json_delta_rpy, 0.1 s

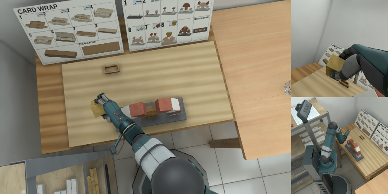R 299 510 225, 8 70 -71, 65 51 57, 45, tips 15 14 125, 21 73 125, 4 74 125. Base. Camera 216 297 1087, 21 7 -98, 35 -94 1

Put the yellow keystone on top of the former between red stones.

{"arm": {"position": {"x": 8.4, "y": -21.8, "z": 16.2}, "rotation": {"roll": -2.0, "pitch": 0.9, "yaw": -1.9}, "grip": 0.31}}
